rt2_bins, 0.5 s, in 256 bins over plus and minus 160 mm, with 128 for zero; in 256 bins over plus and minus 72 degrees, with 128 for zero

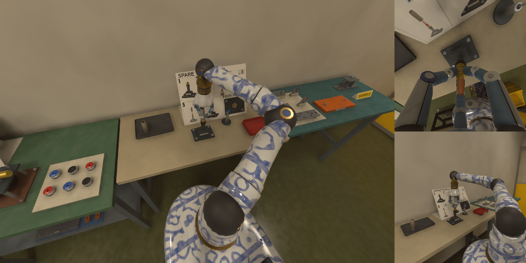R 479 -189 143, 0 -1 -100, -95 -32 0, 12, tips 0 -14 146, 14 7 146, -11 7 146. Base. Camera 7 113 678, 56 -32 -76, -49 -87 0

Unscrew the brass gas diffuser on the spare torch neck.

0 128 128 127 128 128 99 221 128 117 132 140 135 134 117 136 134 128 128 128
